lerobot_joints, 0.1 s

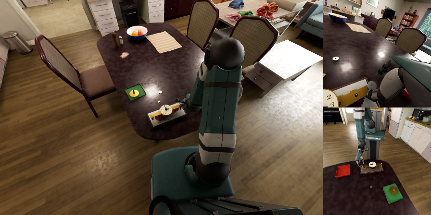R joints 7 39 136 -39 34, 520 -24 114, 23 31 -92, 83 -55 2, 25, tips 15 19 124, 15 75 125, 6 43 74. Torso joints 675. Base. Camera 9 168 863, 54 -4 -84, -8 -100 0
{"j1.pos": 6.9, "j2.pos": 39.4, "j3.pos": 135.5, "j4.pos": -38.6, "j5.pos": 34.1, "grip.pos": 26, "thumb_x.pos": 15.2, "thumb_y.pos": 18.7, "thumb_z.pos": 124.2, "index_x.pos": 15.0, "index_y.pos": 74.7, "index_z.pos": 125.5, "middle_x.pos": 6.4, "middle_y.pos": 43.1, "middle_z.pos": 73.9, "t1.pos": 675.2, "forward.pos": 0.0, "left.pos": 0.0, "turn_left.pos": 0.0}

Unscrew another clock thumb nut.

{"j1.pos": 6.7, "j2.pos": 41.7, "j3.pos": 134.7, "j4.pos": -40.1, "j5.pos": 34.2, "grip.pos": 26, "thumb_x.pos": 15.0, "thumb_y.pos": 19.0, "thumb_z.pos": 124.2, "index_x.pos": 15.0, "index_y.pos": 74.6, "index_z.pos": 125.5, "middle_x.pos": 6.4, "middle_y.pos": 43.2, "middle_z.pos": 74.1, "t1.pos": 675.2, "forward.pos": 0.0, "left.pos": 0.0, "turn_left.pos": 0.0}
